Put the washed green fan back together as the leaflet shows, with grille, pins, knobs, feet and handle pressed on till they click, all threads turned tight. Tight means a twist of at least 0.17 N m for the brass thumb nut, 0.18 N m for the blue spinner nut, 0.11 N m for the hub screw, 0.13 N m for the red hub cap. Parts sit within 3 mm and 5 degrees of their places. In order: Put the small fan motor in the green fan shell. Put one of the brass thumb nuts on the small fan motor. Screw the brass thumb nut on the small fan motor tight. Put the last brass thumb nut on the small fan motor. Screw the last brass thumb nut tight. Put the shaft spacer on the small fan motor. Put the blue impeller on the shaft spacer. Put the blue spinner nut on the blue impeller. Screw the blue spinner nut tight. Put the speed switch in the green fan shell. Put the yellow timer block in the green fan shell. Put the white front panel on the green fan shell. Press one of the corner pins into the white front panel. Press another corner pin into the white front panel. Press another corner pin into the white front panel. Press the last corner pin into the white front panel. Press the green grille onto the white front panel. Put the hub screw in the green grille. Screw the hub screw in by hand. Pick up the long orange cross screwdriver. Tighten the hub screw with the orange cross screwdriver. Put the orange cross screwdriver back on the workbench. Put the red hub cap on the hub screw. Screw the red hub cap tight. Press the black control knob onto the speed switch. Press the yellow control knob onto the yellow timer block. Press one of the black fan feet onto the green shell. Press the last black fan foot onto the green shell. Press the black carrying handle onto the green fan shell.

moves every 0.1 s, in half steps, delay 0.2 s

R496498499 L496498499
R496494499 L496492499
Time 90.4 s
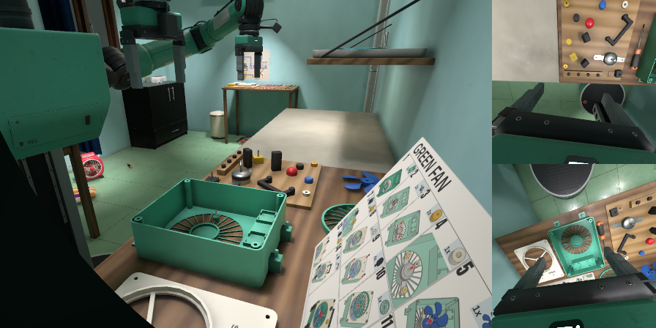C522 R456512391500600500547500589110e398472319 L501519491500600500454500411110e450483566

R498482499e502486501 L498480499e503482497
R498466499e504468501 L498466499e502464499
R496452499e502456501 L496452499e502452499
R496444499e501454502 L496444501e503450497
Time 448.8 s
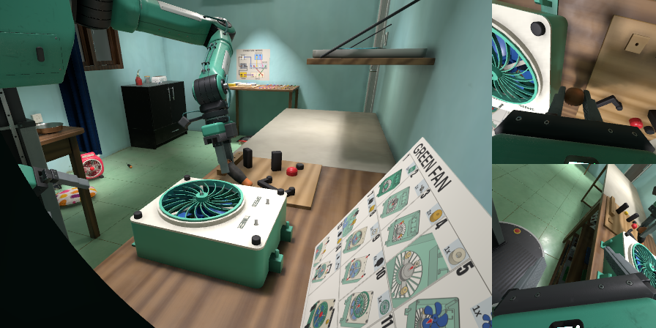C522 R401573380535557574579439509110e294560365 L484576420516596478531516594031e475483516

L467556499509504527500
L471556499508504525500
L480548497
L486538496502502507500
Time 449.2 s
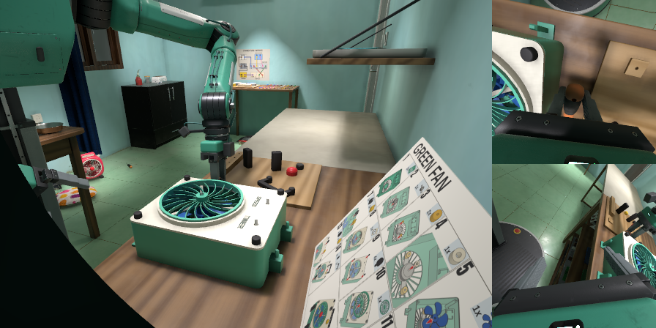C522 R401573380535557574579439509110e294560365 L478588420498599484531516594031e478488509

L488528497
L492522498
hold
hold
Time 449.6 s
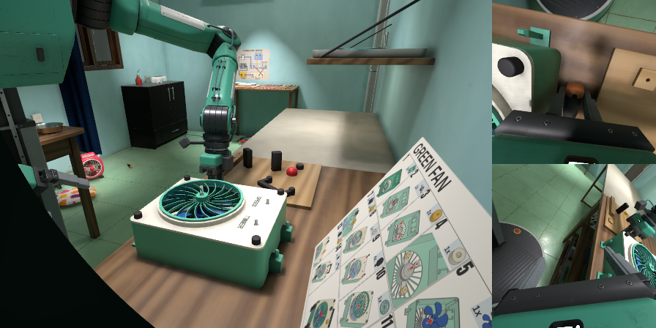C522 R401573380535557574579439509110e294559365 L476595419495599485531516594031e478491506

L496502499
hold
L498498499
hold
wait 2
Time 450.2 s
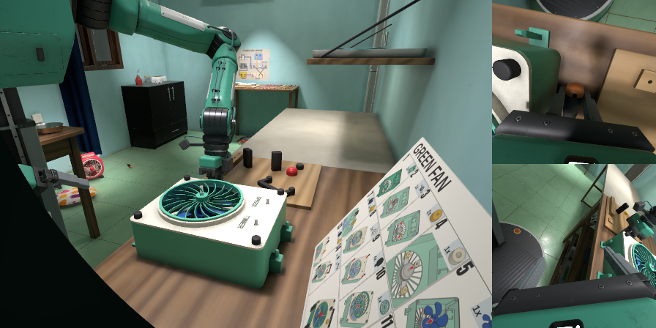C522 R401573380535557574579439509110e294560365 L476595419495599485531516594031e478491506

L498498499
hold
hold
hold
L498498499500500500513
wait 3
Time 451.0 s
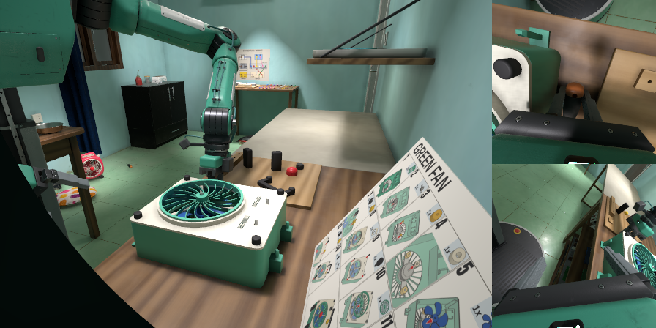C522 R401573380535557574579439509110e294560365 L476595419494599485531516594043e478491506

hold
L498488499
L498472501501500498510
L511456511501492498500
L531448523500478500500
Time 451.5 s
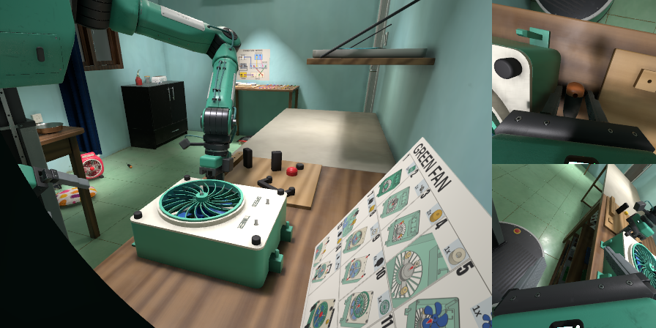C522 R401573380535557574579439509110e294559365 L476594419494599485531516594048e478490507

L548458531502458501500
L553478535504438499500
L554492537504424499500
L552496537504420501500
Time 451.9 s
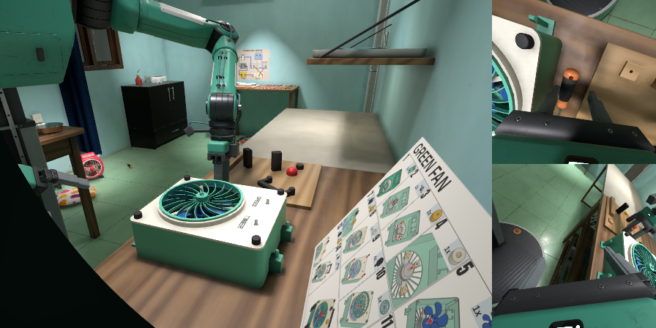C522 R401573380535557574579439509110e294559365 L484585425498599486510515598054e475485514

L552498539504420501500
L552498539504422501500
L554500539503422503500e499492504
L552500537503422503500
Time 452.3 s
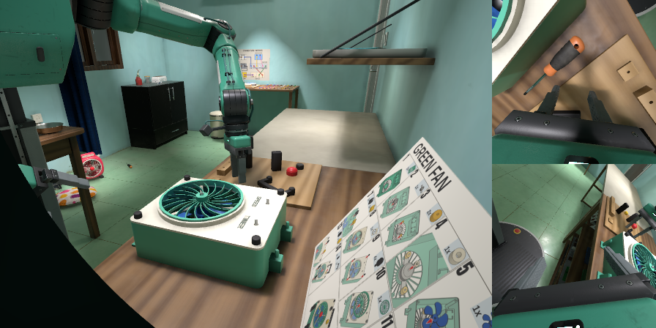C522 R401573380535557574579439509110e294559365 L497584434506599490447511584054e473484517

L550498536503422503500
L548498538503422503500
L550498538501422504500
L550498538501422504500
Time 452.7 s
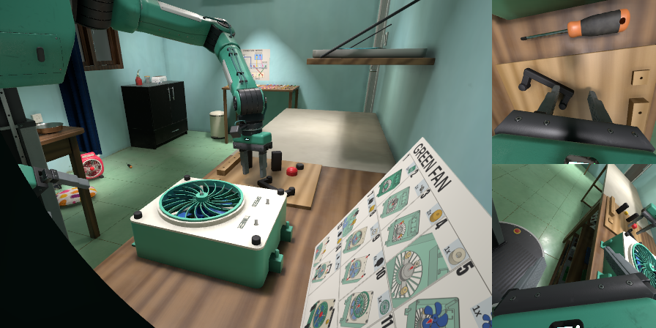C522 R401573380535557574579439509110e294560365 L507585441507600496412508548054e473483518

L550498538501422504500
L548498536501420504500
L549496534499420504500
L548498536499422504500e506498491
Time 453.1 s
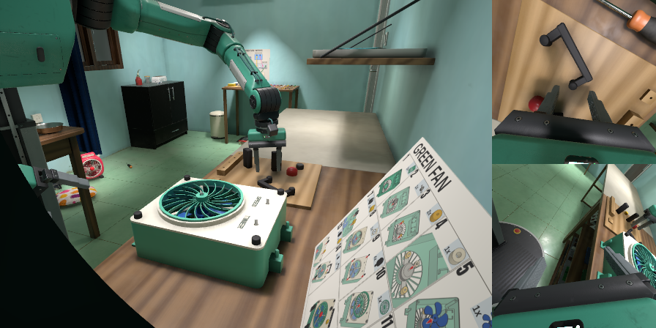C522 R401573380535557574579439509110e294560365 L520585450504600500401504484054e473484518

L550498538499422504500
L550498536499422502500
L545504533498430501500
L538508527498442501500
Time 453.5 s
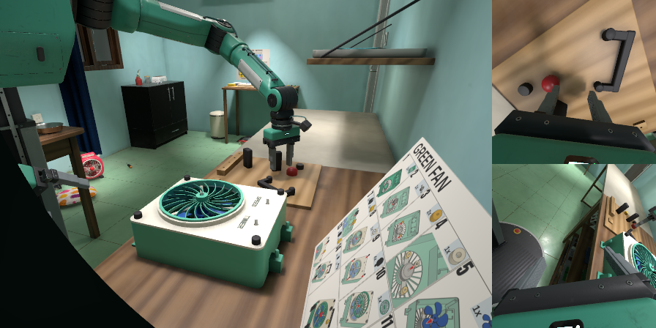C522 R401573380535557574579439509110e293559365 L529585457501600501422501437054e474484516

L524508517498460501500
L511502507
hold
L498498501
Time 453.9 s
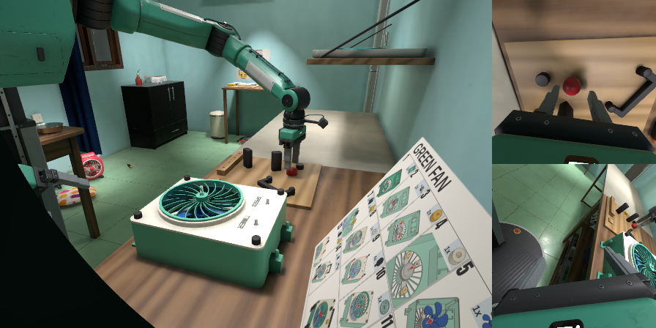C522 R401573380535557574579439509110e293559365 L537587462500600499451499413054e475486514

L498498501
hold
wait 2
Le493520502
Le486534507
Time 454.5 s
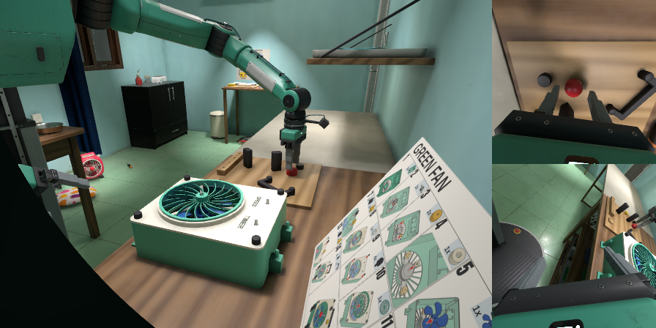C522 R401573380535557574579439509110e293559365 L537587462500600499450499413054e475486514

Le484538506
Le484534504
Le483538502
Le484542500
